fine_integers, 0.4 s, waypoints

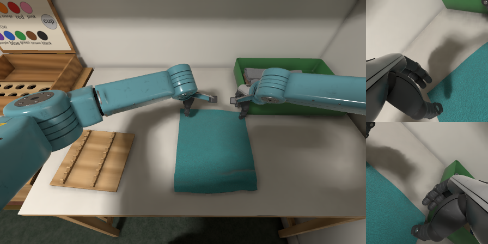R 595 -205 49, -1 0 -100, 100 -4 -1, 43, tips 15 18 124, 21 76 125, 4 76 125. L 608 -16 49, -1 0 -100, -100 6 1, 43, tips 15 -18 124, 21 -76 125, 4 -76 125. Base. Head 0 52. Camera 166 0 520, 62 0 -78, 0 -100 0
59454,-20470,4907,-22631,-21640,128,4301,1467,1781,12439,2124,7593,12504,364,7571,12518,60787,-1617,4899,21452,-22841,-164,4315,1495,-1796,12418,2139,-7624,12542,387,-7598,12508,0,0,0,0,9008

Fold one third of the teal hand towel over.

60069,-20534,4093,-22801,-21539,42,4297,1479,1841,12439,2120,7598,12501,368,7577,12514,61531,-1691,4013,21570,-22823,-81,4310,1505,-1775,12419,2134,-7566,12555,390,-7593,12515,2,-2,0,0,9014
